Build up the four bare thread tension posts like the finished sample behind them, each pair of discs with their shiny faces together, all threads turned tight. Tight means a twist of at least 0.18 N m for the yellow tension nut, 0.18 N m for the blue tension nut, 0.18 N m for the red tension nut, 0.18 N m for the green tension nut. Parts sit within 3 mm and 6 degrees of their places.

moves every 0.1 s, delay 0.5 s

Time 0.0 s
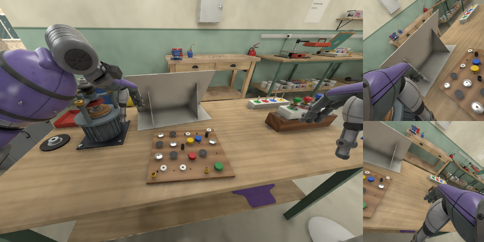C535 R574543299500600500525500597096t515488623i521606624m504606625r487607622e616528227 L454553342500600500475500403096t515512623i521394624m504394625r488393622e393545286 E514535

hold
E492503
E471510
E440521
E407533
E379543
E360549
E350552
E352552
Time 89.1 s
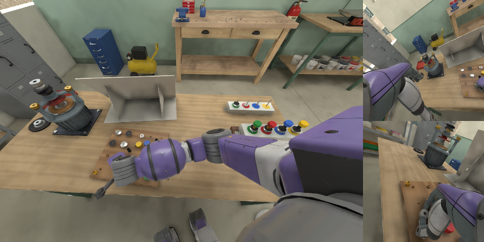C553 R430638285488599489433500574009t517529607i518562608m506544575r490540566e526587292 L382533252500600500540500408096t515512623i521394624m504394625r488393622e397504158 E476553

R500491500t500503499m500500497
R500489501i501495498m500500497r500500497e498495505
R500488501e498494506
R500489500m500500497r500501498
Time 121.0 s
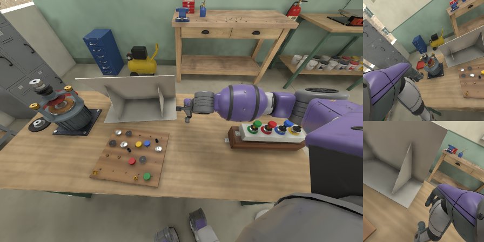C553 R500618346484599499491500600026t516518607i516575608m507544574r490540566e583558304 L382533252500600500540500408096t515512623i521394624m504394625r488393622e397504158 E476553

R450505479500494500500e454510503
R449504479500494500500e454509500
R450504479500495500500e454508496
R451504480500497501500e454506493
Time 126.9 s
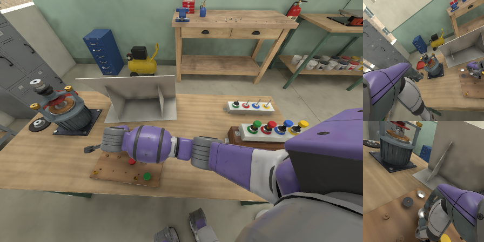C553 R426630316484599494471501596014t517526607i517567608m507544568r490541560e516588286 L382533252500600500540500408096t515512623i521394624m504394625r488393622e397504158 E476553

R541483517500502500500
R546484519500503499500e539501512
R548485520500504499500i501496498e539498512
R547485520500505499500t500502499e537497510
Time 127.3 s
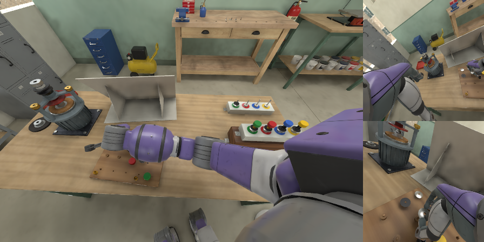C553 R428627317484599495471500596014t517526607i517567608m507544568r490541560e518589286 L382533252500600500540500408096t515512623i521394624m504394625r488393622e397504158 E476553

R549486520500506499500i501495498m500500499r500500499e537496507
R549487520500507499500t500503499m500500498r500501498e537494506
R549487521500507499500
R549489521500507499500t499502498i500496498
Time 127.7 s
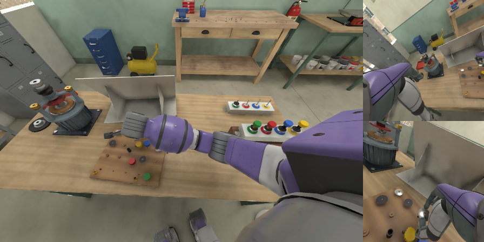C553 R446619324484599496474500597014t517526607i517567608m507544568r490541560e532589290 L382533252500600500540500408096t515512623i521394624m504394625r488393622e397504158 E476553

R550491521500507499500t499501499i500497499
R549492520500507499500m500500501r500499501
R549493520499506498500m500500502r500499502e537485500
R550495521500506498500e538483499
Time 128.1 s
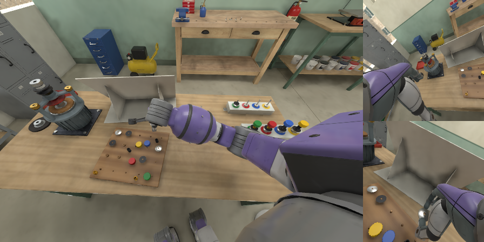C553 R467613333485599498483500599014t518526607i518566608m507544566r490542559e548588294 L382533252500600500540500408096t515512623i521394624m504394625r488393622e397504158 E476553

R550496522500507499500e537483496
R549499521500507499500e534483493
R549500521500507499500e533482492
R549502520500507499500
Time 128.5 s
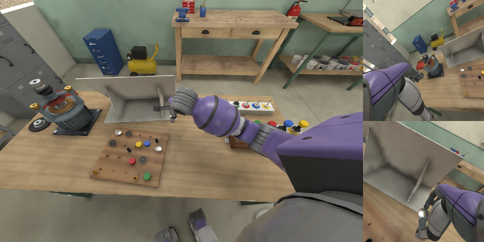C553 R488609341486599499493500600015t517526607i517566608m507544566r490542559e564584293 L382533252500600500540500408096t515512623i521394624m504394625r488393622e397504158 E476553

R550503520500507499500
R551504521500506499500
R549506520500506499500
R550506520500507499500
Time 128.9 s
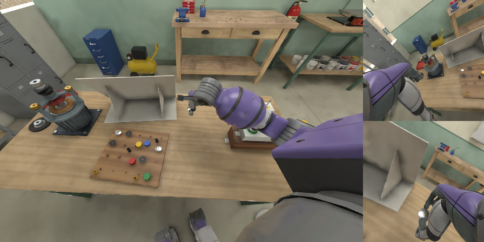C553 R510608350487599500503500600015t517526607i517566608m507544568r490541560e580577291 L382533252500600500540500408096t515512623i521394624m504394625r488393622e397504158 E476553

R549505518500507499500e520479493
R552505518501507498500
R552505516501506498500
R552504516500506499500
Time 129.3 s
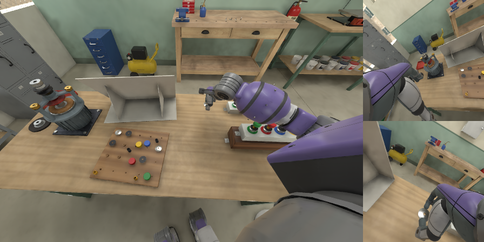C553 R532610359488599501512501599015t517526607i517566608m507544568r490541560e593569287 L382533252500600500540500408096t515512623i521394624m504394625r488393622e397504158 E476553

R551503514500506500500
R553503513500505499500
R552502512500503499500
R550502511500502499500
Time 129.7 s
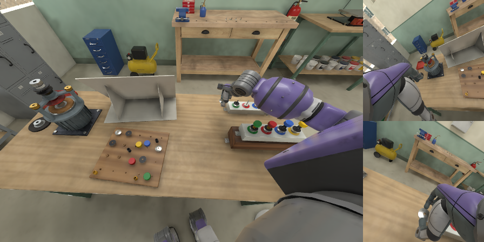C553 R554612366490599502523500597015t517526607i517566608m507544568r490541560e601560284 L382533252500600500540500408096t515512623i521394624m504394625r488393622e397504158 E476553

R542505508t500502499
R531509505i501496498
R519513503t500503498m500500499r500500499
R508514501t500502498
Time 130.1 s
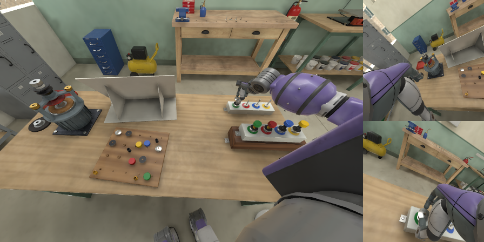C553 R576613372491600503530500596015t517526607i517566608m507544568r490541560e607552281 L382533252500600500540500408096t515512623i521394624m504394625r488393622e397504158 E476553

R502508501i500497499
Rt500501499
Rm500500501r500500501
hold
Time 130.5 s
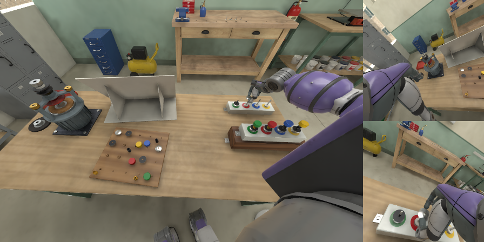C553 R593616375492600503531500595015t517526607i517566608m507544568r490541560e609548280 L382533252500600500540500408096t515512623i521394624m504394625r488393622e397504158 E476553

hold
R500502500
R500503500
R500503500
